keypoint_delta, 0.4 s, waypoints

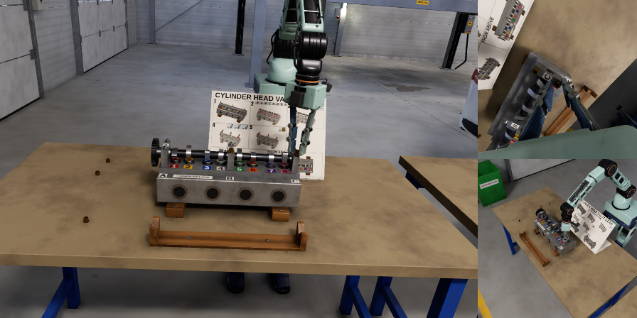R 195 383 1011, 0 100 0, 78 0 -63, 22. Base. Camera 1387, 3 39 92, 100 -7 0

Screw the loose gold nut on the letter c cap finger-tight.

R499500500494501464509500539 B500501500
